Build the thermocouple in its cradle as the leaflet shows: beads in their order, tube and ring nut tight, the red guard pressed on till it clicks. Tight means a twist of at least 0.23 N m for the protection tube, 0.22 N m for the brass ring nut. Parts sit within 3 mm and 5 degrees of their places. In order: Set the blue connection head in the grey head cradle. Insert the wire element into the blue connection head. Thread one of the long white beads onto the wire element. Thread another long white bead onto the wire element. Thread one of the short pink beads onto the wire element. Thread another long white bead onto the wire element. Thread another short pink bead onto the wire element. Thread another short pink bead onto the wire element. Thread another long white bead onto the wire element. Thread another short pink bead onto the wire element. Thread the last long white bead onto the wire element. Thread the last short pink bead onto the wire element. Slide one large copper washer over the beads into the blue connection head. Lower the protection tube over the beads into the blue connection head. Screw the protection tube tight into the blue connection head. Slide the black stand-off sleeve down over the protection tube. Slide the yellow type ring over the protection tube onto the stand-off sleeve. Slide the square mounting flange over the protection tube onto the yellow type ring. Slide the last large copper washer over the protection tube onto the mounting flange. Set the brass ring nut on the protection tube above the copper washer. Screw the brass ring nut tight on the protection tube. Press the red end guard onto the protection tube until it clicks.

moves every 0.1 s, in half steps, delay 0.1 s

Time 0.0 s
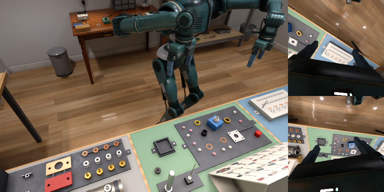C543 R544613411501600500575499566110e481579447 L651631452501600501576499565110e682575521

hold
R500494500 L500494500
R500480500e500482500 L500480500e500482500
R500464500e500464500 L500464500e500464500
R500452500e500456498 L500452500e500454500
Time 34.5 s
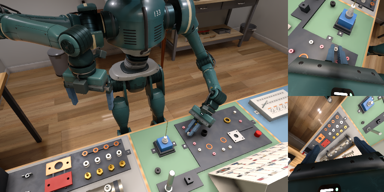C543 R465605350500600500598500482110e396550380 L556678373442571460443500582012e594642471

L470396485500514500500
L464398482502518500500
L460396479502520500500
L458398477500520500500
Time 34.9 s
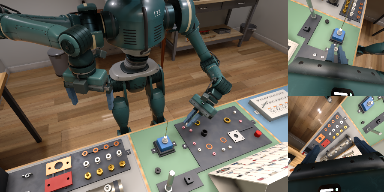C543 R465605350500600500598500482110e396550380 L549655370438571467453500588012e597638461

L452404477500520502500e491476418
L446414476500518502500e479478417
L441442473500510500500
L442474475500504500500
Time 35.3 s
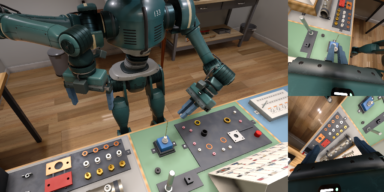C543 R465605350500600500598500482110e396550380 L539636365434571475465500594012e596633443

L458492483
L477498491
L489500495
hold
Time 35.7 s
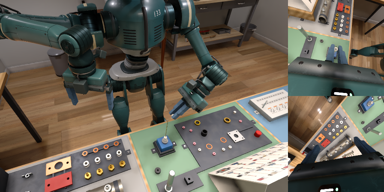C543 R465605350500600500598500482110e396550380 L531634362434571476466500594012e591632436

hold
hold
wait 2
L486504498
L474508497
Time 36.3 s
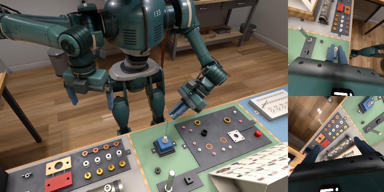C543 R465605350500600500598500482110e396550380 L530634361434571476466500594012e591632436

L478510498
L490510499
L498514500
L500524500
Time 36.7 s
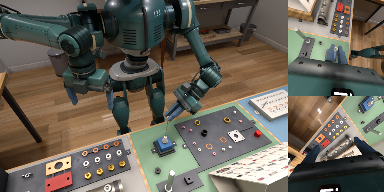C543 R465605350500600500598500482110e396550380 L526636361434571476466500594012e589633435

L500546498
L500568498
L500584500e487526531
L500590500e482526532
